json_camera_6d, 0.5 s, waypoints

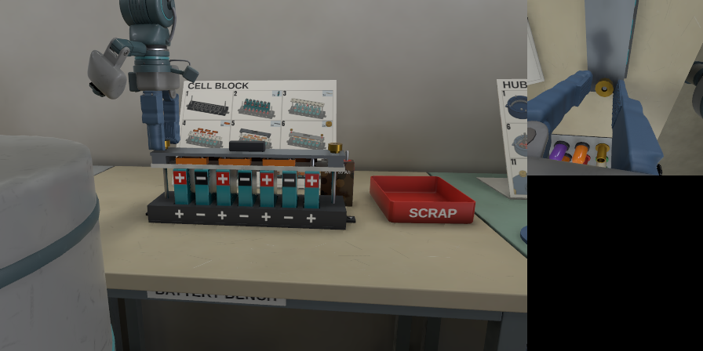R -204 -62 769, 1 97 25, -31 24 -92, 37. Base. Camera 1079, -1 -97 -25
{"arm": {"position": [-0.204, -0.062, 0.769], "rotation": [0.950, 0.071, -0.305, -0.313, 0.236, -0.920], "gripper": 0.037}, "base": [0.000, 0.000, 0.000]}

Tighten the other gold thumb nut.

{"arm": {"position": [-0.190, -0.064, 0.775], "rotation": [0.766, -0.160, 0.623, 0.643, 0.185, -0.743], "gripper": 0.037}, "base": [0.000, 0.000, 0.000]}
